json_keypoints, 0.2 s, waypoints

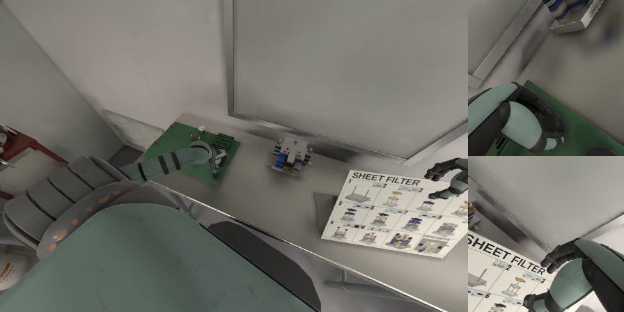R 444 -269 337, 0 -1 -100, 100 1 0, 45, tips 13 10 104, 18 67 105, 3 68 105. L 381 322 33, 0 0 -100, -100 10 0, 26, tips 13 -19 104, 17 -57 105, 3 -58 105. Base. Head 33 54. Camera 55 40 674, 50 32 -81, 54 -84 0
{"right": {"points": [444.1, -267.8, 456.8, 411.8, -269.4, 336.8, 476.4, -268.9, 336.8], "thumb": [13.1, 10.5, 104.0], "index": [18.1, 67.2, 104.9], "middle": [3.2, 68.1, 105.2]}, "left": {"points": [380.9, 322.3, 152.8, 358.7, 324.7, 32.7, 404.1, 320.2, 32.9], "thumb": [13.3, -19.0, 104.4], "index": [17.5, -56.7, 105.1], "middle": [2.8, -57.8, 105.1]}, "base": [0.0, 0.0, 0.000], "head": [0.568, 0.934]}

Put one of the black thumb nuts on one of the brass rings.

{"right": {"points": [443.8, -267.8, 457.0, 411.5, -269.3, 337.0, 476.3, -268.8, 337.1], "middle": [2.9, 68.3, 105.4]}, "left": {"points": [381.5, 321.5, 173.4, 366.6, 323.2, 53.4, 397.6, 320.1, 53.5], "thumb": [14.4, -34.9, 100.6], "index": [16.9, -46.5, 102.4], "middle": [3.3, -51.5, 103.2]}, "head": [0.567, 0.934]}
